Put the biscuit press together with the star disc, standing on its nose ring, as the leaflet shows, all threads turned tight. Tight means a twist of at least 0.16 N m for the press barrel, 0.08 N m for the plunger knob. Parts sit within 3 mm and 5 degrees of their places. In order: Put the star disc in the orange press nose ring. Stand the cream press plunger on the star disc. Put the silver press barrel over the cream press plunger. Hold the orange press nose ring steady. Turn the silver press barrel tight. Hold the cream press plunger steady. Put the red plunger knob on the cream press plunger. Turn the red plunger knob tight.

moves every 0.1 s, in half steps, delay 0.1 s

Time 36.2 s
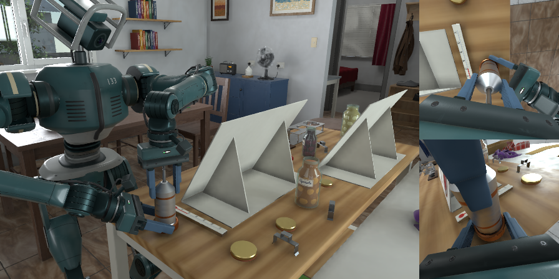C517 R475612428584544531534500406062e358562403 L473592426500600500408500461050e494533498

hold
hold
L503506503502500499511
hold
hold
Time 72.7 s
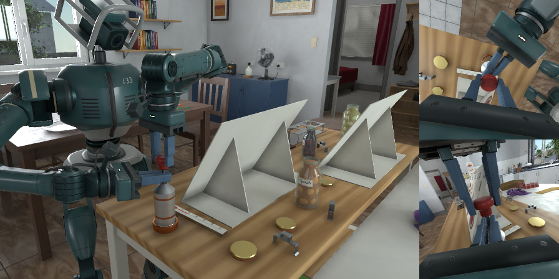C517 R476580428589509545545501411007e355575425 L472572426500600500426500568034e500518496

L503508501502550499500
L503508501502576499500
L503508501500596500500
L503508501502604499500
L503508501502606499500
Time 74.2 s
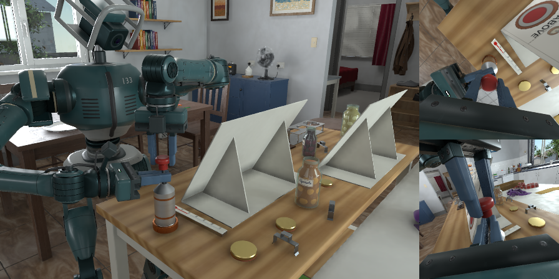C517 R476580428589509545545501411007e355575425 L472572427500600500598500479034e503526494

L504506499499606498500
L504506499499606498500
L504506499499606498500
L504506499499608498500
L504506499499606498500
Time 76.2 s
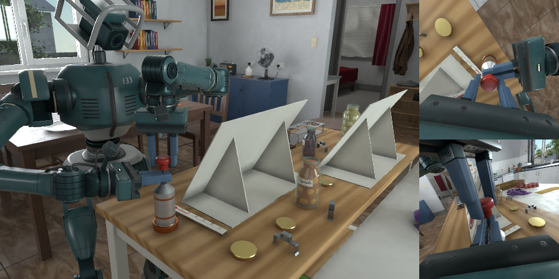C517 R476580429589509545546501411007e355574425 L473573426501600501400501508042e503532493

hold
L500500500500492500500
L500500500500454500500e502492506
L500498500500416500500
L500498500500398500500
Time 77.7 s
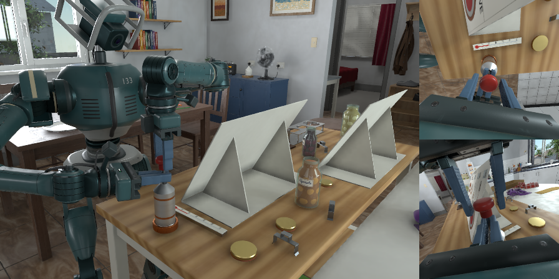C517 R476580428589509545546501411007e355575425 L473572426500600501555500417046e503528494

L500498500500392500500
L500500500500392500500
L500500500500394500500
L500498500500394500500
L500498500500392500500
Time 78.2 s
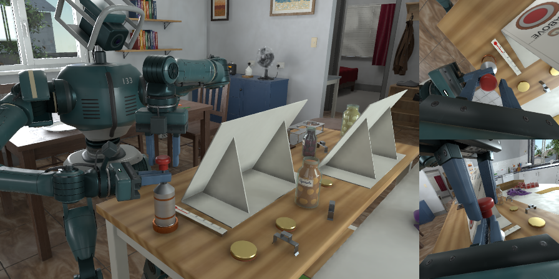C517 R476580428589509545546501411007e355575425 L473572426500600500600500491046e503526494

L500500500502392499500
L500500500502394499500
L500500500500394500500
L500498500500392500500
L500498500500394500500e495482504
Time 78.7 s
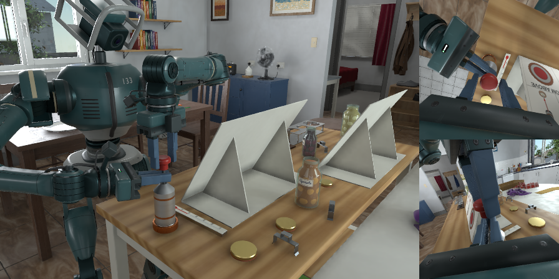C517 R476580428589509545546501411007e355575425 L473572426500600501552499585046e502524495

L500500500500402500500
L498500501500438500500
L500500500500478500500
L500500500
L500500500500500500460
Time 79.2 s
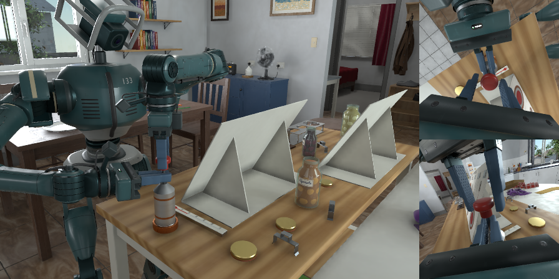C517 R476580428589509545546501411007e355575425 L473572426500600500497500600046e501521495

L500500500500502500460
L500500500500502500460
L500500500500500500465
L500500500500504500500
L500502500500524500500
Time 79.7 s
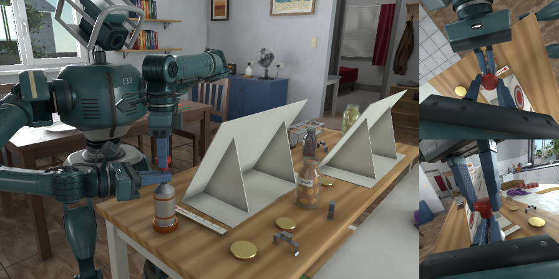C517 R476580428589509545545501411007e355575425 L473572426500600500497500600033e501521496

L500502500500548500500
L500504500500576500500
L500506500500594500500
L500506500502604499500
L501506502502604499500
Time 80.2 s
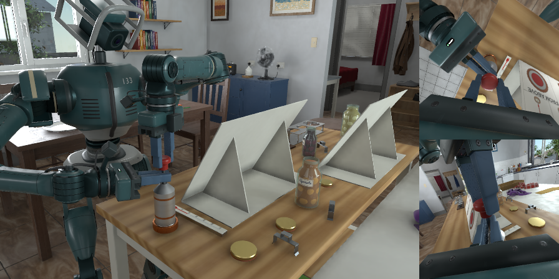C517 R476580428589509545545501411007e355575425 L473572426500600500557500582033e502523495

L501506502500604500500
L503506501500606500500
L503506501502606499500
L503506501502604499500
L503506501502606499500
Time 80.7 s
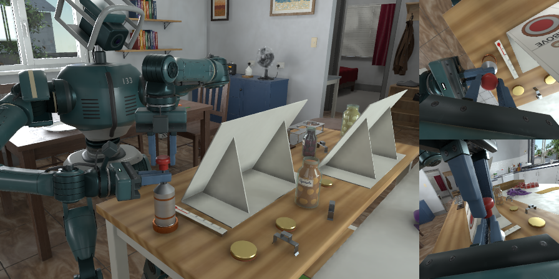C517 R476580429589509545546501411007e355575425 L472572426500600500600500498033e503526494

L503504501502604499500
L503504501502604499500
L503504501500604500500
L504504501499604498500
L504504501499606498500
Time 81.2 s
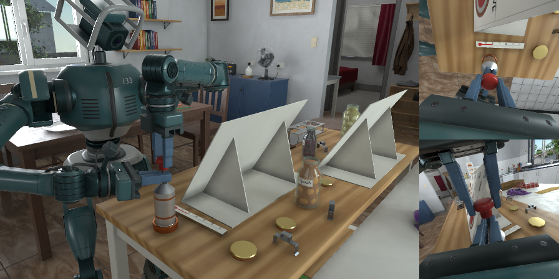C517 R477580429589509545545501411007e355575425 L472572426500600500554500416033e503528494

L504504501502606499500
L504504501502604499500
L504504501499604498500
L504504501499604498500
L504504499500604500500
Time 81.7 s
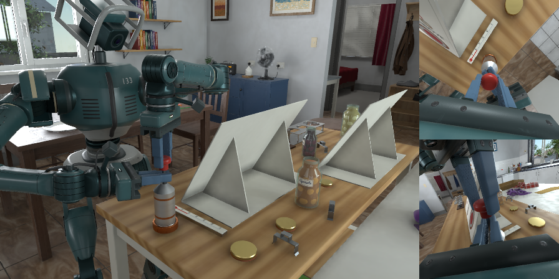C517 R477580428589509545545501411007e355575425 L472572427500600500459500409033e503530493

L504504499500606500500
L504504499499606498500
L504504499499600498500
L504504499500588500500
L504504499500572500513
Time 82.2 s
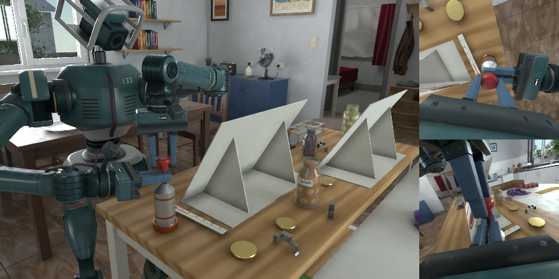C517 R476580428589509545545501411007e355575425 L472572427500600501402500482033e503532493

L502504499500542500500
hold
hold
hold
hold
L500500500500456500500e501490504
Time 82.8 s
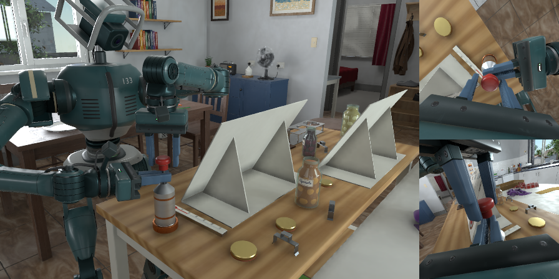C517 R476580428589509545546501411007e355575425 L473572427500600501400500508046e503533493

L500500500500412500500
L500500500500396500500
L500500500500392500500
L500500500502392499500
L500500500502392499500
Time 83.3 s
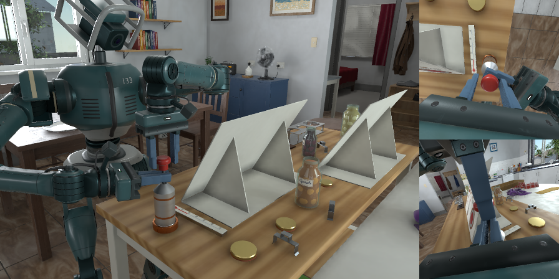C517 R476580428589509545546501411007e355575425 L473572427500600500427500432046e504531493

L500500500500392500500
L500498500500394500500
L500498500500394500500
L500500500499394498500
L500500500500392500500
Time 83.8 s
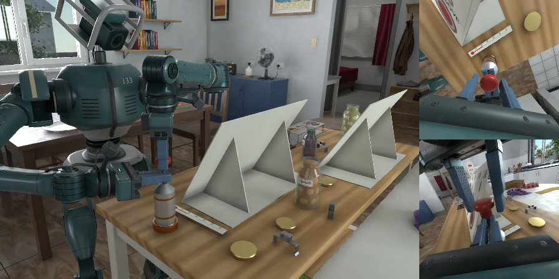C517 R476580428589509545546501411007e355575425 L473572426500600501518501402046e503529494

L500500500500394500500
L500500500500392500500
L500500500500392500500e499488503
L500500500500394500500
L500500500500394500500
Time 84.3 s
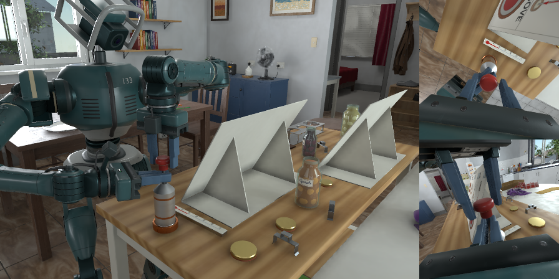C517 R476580428589509545546501411007e355575425 L473572427500600501593500463046e503527494

L500500500500394500500
L500498500500394500500
L500498500500392500500
L500500500500394500500
L500500500500394500500e494482500
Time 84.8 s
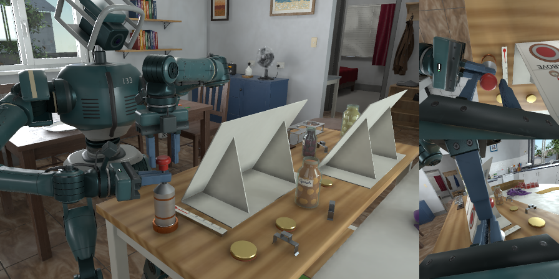C517 R476580428589509545546501411007e355575425 L473572426500600500582500558046e503525495

L500500500500392500500
L500500500500394500500
L500500500500402500500
L500498500500438500500
hold
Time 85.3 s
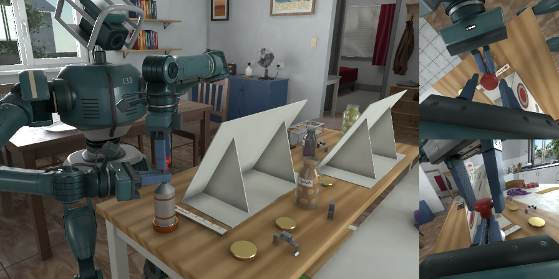C517 R476580428589509545546501411007e355575425 L473572427500600500501500600046e502521495

hold
L500502500502500499460
L500502500502500499460
L500500500500500500460
L500500500500500500465
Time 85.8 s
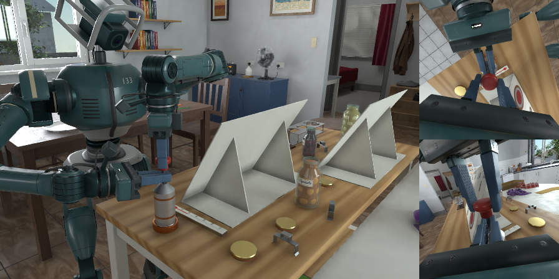C517 R476580428589509545546501411007e355575425 L473572427501600501497499600035e501521495

L500500500500504500500
L500500500500524500500
L500502500500550500500
L500504500500576500500
L500504500501596502500
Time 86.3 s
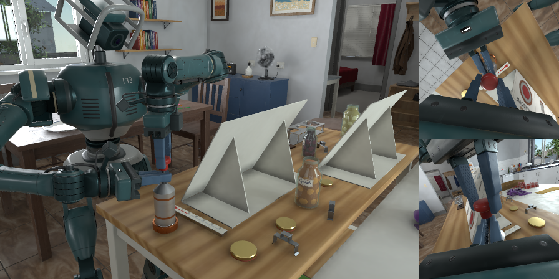C517 R476580428589509545546501411007e355575425 L473572426501600501523499597034e501522495

L500504500501602502500
L500504500500606500500
L501504502500604500500
L501504502500606500500
L503504501502606499500
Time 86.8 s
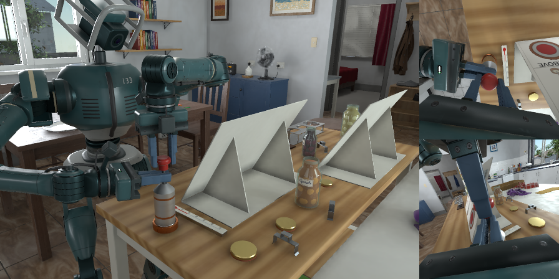C517 R476580429589509545546501411007e355575425 L473572426501600500593499536034e502525495

L503504501502604499500
L503504501502604499500
L503504501502604499500
L503504501502606499500
L503504501502604499500
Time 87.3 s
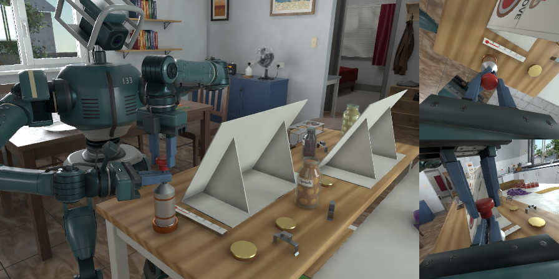C517 R477580429589509545545501411007e355574425 L472572426500600500582500443034e503528494

L503504503502606499500
L505504502502606499500
L504504501502604499500
L504504501502604499500
L504504501502604499500
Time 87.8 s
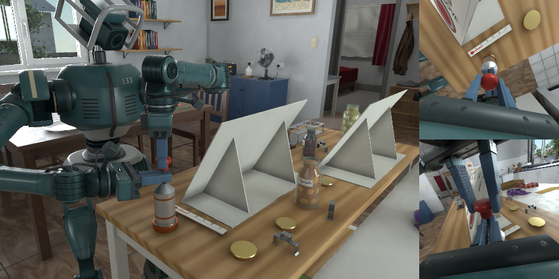C517 R477580428589509545545501411007e355574425 L472572426500600500497500400034e503530494

L504504501500604500500
L504504501499604498500
L504504501499606498500
L504504499501604497500
L504504499501602497500
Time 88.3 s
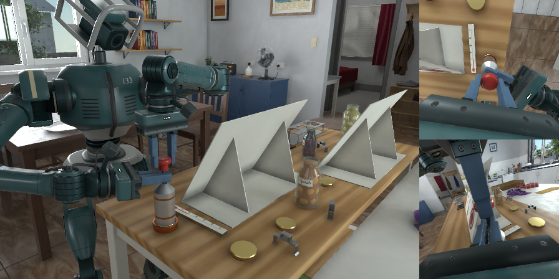C517 R477580428589509545545501411007e355575425 L472572427500600500415500448034e504532493

L504504499499590498500
L504504499500572500512
L504504499500542500500
hold
L500498500
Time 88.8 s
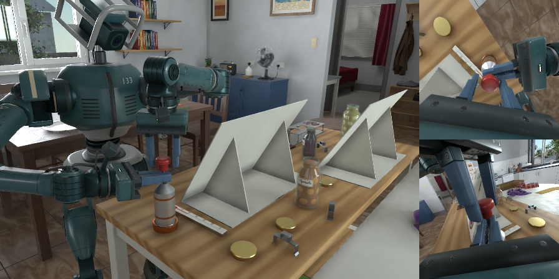C517 R476580429589509546546501411007e355575425 L473573426500600501400500508046e504533493

hold
hold
hold
L500500500499456498500
L500500500499410498500e498486501
L500500500500394500500
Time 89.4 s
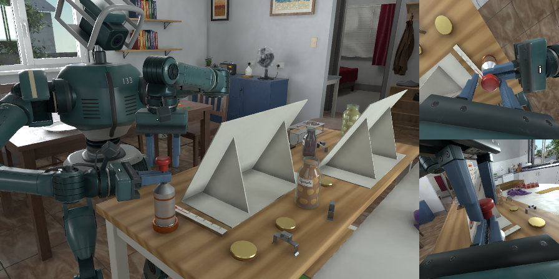C517 R476580428589509545546501411007e355575425 L473573426500600500400500495046e504533493

L500500500501394502500
L500500500500392500500
L500500500500392500500
L500500500500394500500
L500500500500394500500
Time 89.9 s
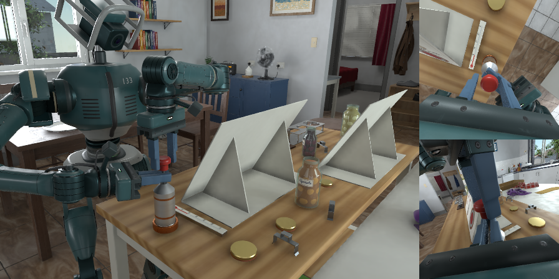C517 R476580428589509545546501411007e355575425 L473573426501600500442501419046e503530493

L500498500500394500500
L500500500500394500500
L500500500500394500500
L500500500500394500500
L500500500500392500500
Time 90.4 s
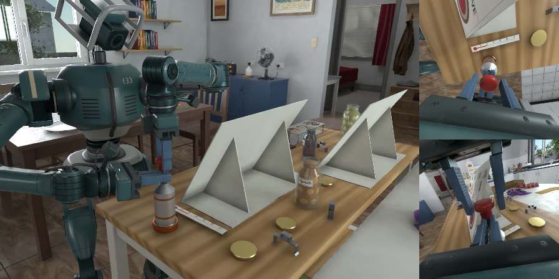C517 R476580428589509545546501411007e355575425 L473573426501600501546500411046e503529494

L500500500500394500500
L500500500500394500500e499488503
L500498500500394500500
L500498500500394500500
L500500500500394500500
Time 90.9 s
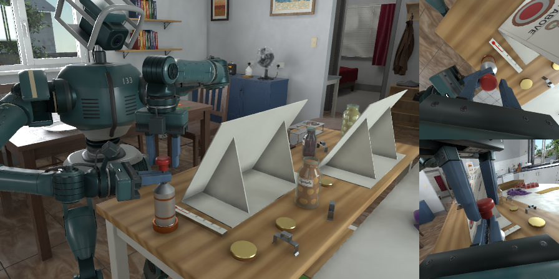C517 R476580428589509545546501411007e355575425 L473572426500600501600500492046e503526494

L500500500500394500500
L500500500500394500500
L500500500500394500500
L500500500500394500500e494482502
L500500500500392500500
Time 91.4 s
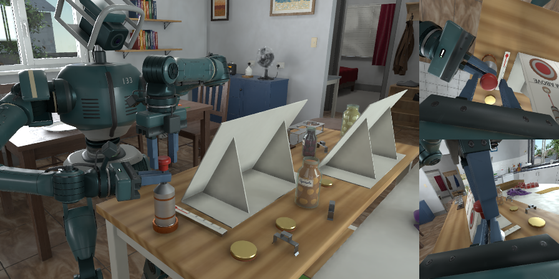C517 R476580428589509545546501411007e355575425 L473572426500600500561500579046e502524495

L498498501500400500500
L500500500500438500500
L500500500
hold
L500500500500500500460
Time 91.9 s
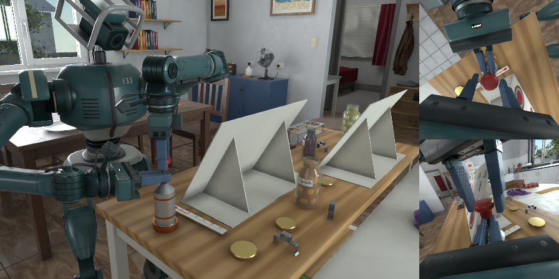C517 R476580428589509545546501411007e355575425 L473572426500600500497500600046e502521495

L500500500500500500460
L500500500500500500460
L500500500500500500464
L500500500500504500500
L500502500500524500500
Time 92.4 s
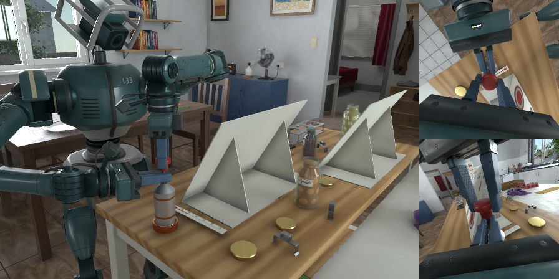C517 R476580428589509545546501411007e355575425 L473572426500600500497500600034e502521495

L500502500500546500500
L500504500502572499500
L500506500502590499500
L500506500500598500500
L501508502500600500500
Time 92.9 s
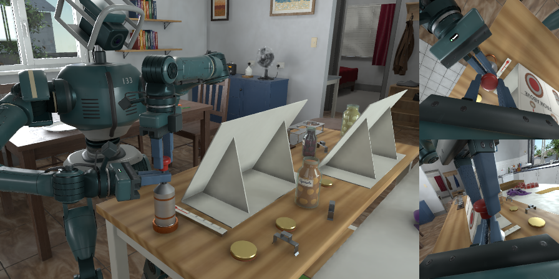C517 R476580428589509545545501411007e355575425 L473572426500600500538500592034e502523495

L503508501502600499500
L503508501502602499500
L503508501502600499500
L503510501502600499500
L503510501502600499500
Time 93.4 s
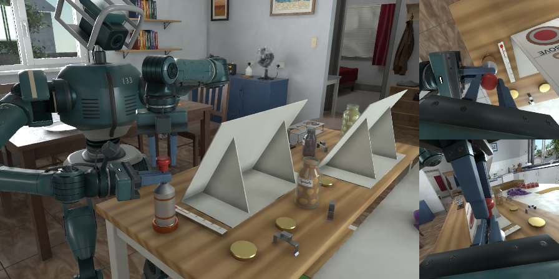C517 R476580429589509545545501411007e355575425 L472572426500600500599500515034e503526494

L503510501502598499500
L503510501502600499500
L504510501501600497500
L504512501499600498500
L504512501500598500500
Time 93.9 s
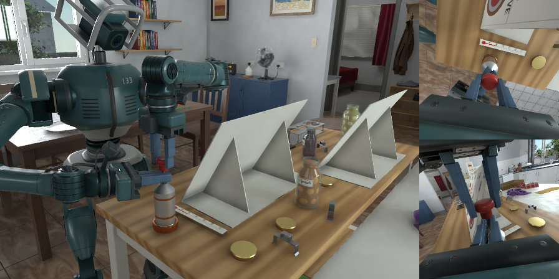C517 R476580429589509545545501411007e355575425 L472572426500600500570500428034e503528494

L504512501502600499500
L504512501501600497500
L504514501499600498500
L506514500500598500500
L506514500500584500500
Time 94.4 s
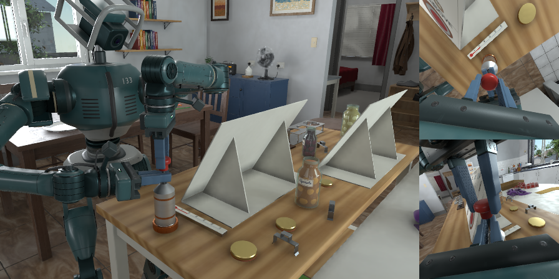C517 R476580429589509545545501411007e355575425 L472572427500600500483500401034e503530493

L504514499502572499500
L504514499501566497500
L504514499499566498500
L504514499500566500500
L504516499500566500500
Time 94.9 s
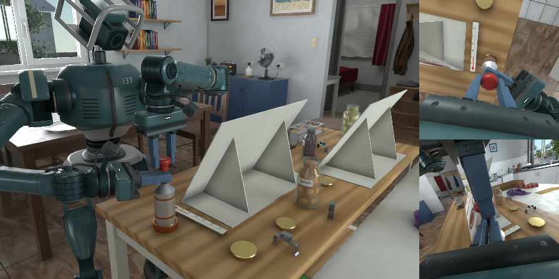C517 R476580428589509545545501411007e355575425 L472572427500600500424500435034e503532493

L504516499502566499500
L504516499502566499500
L504516499500566500500
L502516499500560500500
L504516499502538499500
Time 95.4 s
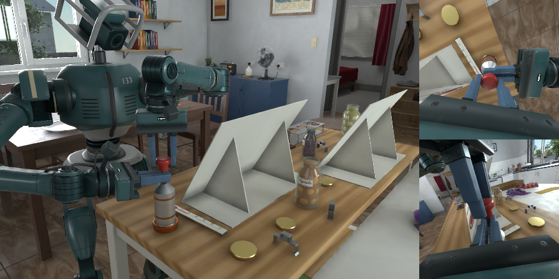C517 R476580428589509545545501411007e355575425 L472572427500600500400500491034e504532493

hold
hold
hold
R502500499500498500521 L501516497502500499516
hold
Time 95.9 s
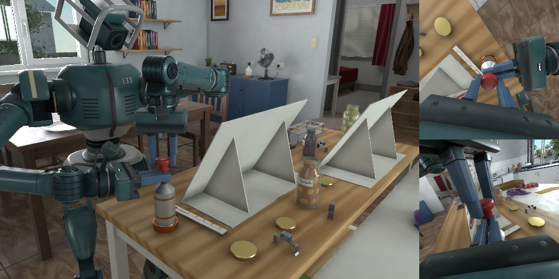C517 R476580428589509545545501411007e355575425 L473572427500600500400500507034e504533493

hold
hold
R498500501
hold
R492500496 L502492499
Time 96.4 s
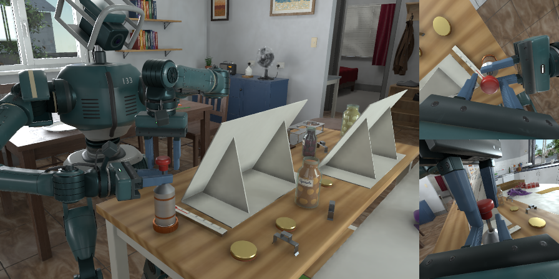C517 R476580429588509546546501411028e355575425 L473574426501600501400500507050e503534493

R477498489 L501476502
R460494484 L503464509
R445492483 L509460525
R431488491500500500540 L518458545500500500530
R420482503500500500540 L524454562e545472548
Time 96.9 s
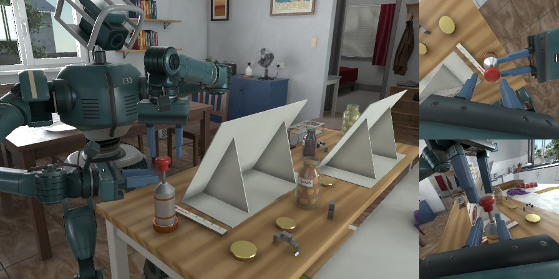C517 R467578425589509546546501411028e348574425 L474567430501600501400501507051e505530494

R419480512500500500540 L527454569e546460558
R424478514500500500540 L526458567500500500500e542464559
R437482514500500500534 L522466556e532478548
R455490512 L517476541e521484535
R474494505 L511486524e510484522
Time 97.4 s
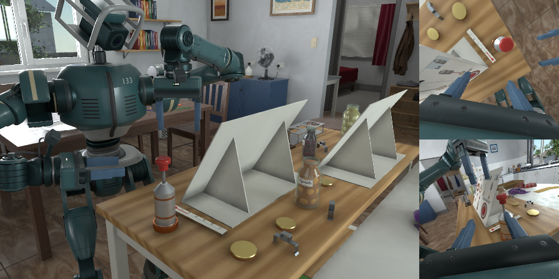C517 R447573428589509545545501411068e328570430 L481556447501600500400501507080e516522508

L505494509
R498500501
hold
hold
hold
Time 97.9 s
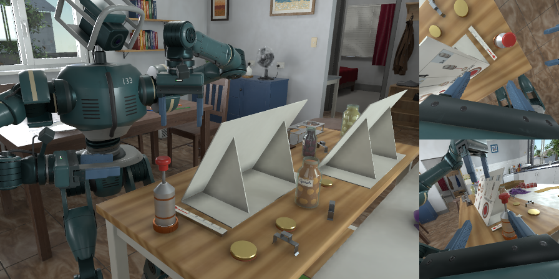C517 R445573428589509545545501411080e325569431 L482554449501600501400501507080e517520511

hold
hold
hold
hold
hold
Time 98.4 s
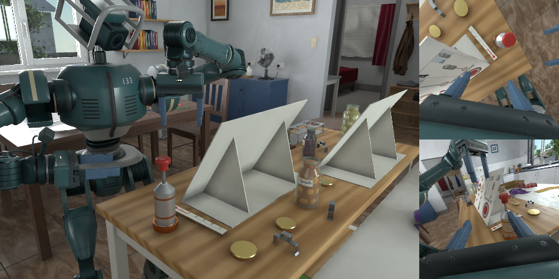C517 R445573428589509545545501411080e325569431 L482555449501600501400501507080e517520511

done
